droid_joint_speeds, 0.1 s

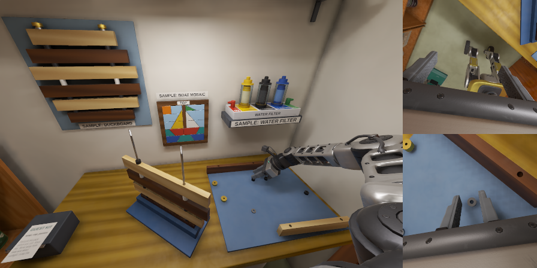R joints 58 80 -99 61 158 -39 -90, 420 -565 51, 53 29 -80, 48 -88 0, 32. L joints 128 55 -89 113 -56 109 -116, 330 219 446, 0 0 -100, 0 -100 0, 110. Torso joints 479. Base. Head -32 29. Camera 117 -48 579, 74 -47 -48, -53 -85 0

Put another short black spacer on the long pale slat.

[-0.29, -0.22, 0.08, -0.29, 0.33, 0.00, -0.31, 0.71, 0.00, -0.01, 0.00, -0.01, 0.00, 0.00, 0.00, 0.00, -0.001, 0.000, 0.000, 0.00, 0.00, 0.00]
